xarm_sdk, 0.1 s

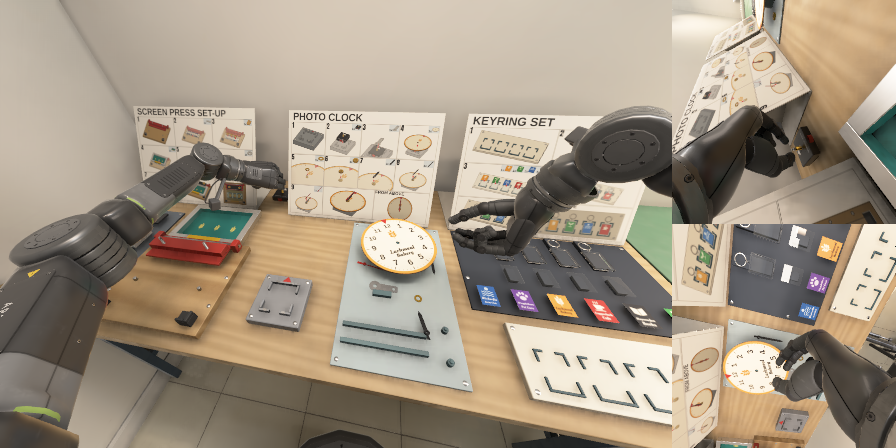R 521 -155 951, 35 77 -53, -22 -48 -85, 17, tips 15 30 124, 24 63 125, 6 62 125, -10 40 66, -21 39 59. L 751 324 854, 71 -1 -71, 0 100 -1, 6, tips 15 -32 124, 15 -62 125, 6 -43 75, -10 -40 66, -22 -39 60. Base. Head 10 32. Camera 176 16 1253, 72 15 -68, 17 -99 -3
right.set_servo_cartesian([520.9, -155.0, 950.9, -122.0, 0.1, -24.8])
right.set_gripper_position(151)
right.move_thumb(14.9, 30.4, 124.5)
right.move_index(23.6, 62.7, 125.3)
right.move_middle(5.9, 62.3, 125.5)
right.move_ring(-10.1, 39.8, 65.8)
right.move_little(-21.1, 38.9, 59.2)
left.set_servo_cartesian([750.7, 323.9, 854.0, -179.6, 45.1, -179.9])
left.set_gripper_position(55)
left.move_thumb(14.8, -31.5, 124.1)
left.move_index(15.3, -61.9, 125.2)
left.move_middle(6.1, -43.4, 74.6)
left.move_ring(-10.1, -40.0, 66.4)
left.move_little(-21.7, -39.0, 60.0)
base.move(0.0, 0.0, 0.0)
head.move(9.9, 32.0)

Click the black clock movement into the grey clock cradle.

right.set_servo_cartesian([521.0, -155.0, 950.7, -122.1, 0.2, -24.8])
right.set_gripper_position(147)
right.move_thumb(15.1, 30.5, 124.5)
right.move_index(23.5, 62.1, 125.4)
right.move_middle(5.9, 62.4, 125.6)
right.move_ring(-10.2, 40.0, 66.2)
right.move_little(-20.8, 38.9, 59.3)
left.set_servo_cartesian([757.5, 324.4, 847.3, -179.9, 43.5, -180.1])
left.set_gripper_position(57)
left.move_thumb(14.5, -31.6, 124.4)
left.move_index(15.0, -62.7, 125.3)
left.move_middle(6.0, -43.2, 74.5)
left.move_little(-21.5, -39.1, 60.1)
base.move(0.1, 0.2, 0.0)
head.move(9.8, 32.0)
